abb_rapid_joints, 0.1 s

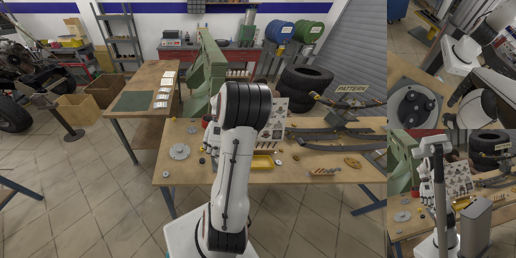R joints 30 19 107 -32 111 145, 384 -190 90, 3 4 -100, -84 55 0, 5, tips 21 47 177, 22 85 178, 9 62 106, -14 57 94, -30 56 85. Torso joints 508. Base. Camera 16 120 720, 66 -31 -69, -42 -91 0
MoveAbsJ [30.3,18.9,106.8,-31.8,110.8,144.8], vmax, fine, tool0;
g_MoveTo 4.9;
Set_thumb [21.1,47.5,176.7];
Set_index [22.0,85.4,178.3];
Set_middle [8.8,61.9,105.6];
Set_ring [-14.3,57.0,94.0];
Set_little [-30.4,55.6,84.5];
Set_torso [508.4];
Set_base [0.0,0.0,0.0];

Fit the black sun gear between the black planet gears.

MoveAbsJ [28.5,19.0,107.0,-31.7,110.5,145.4], vmax, fine, tool0;
Set_thumb [20.9,47.3,176.8];
Set_index [22.0,85.2,178.0];
Set_middle [8.6,61.9,105.8];
Set_ring [-14.4,57.0,94.2];
Set_little [-29.9,55.5,84.8];
Set_base [0.1,0.2,0.0];
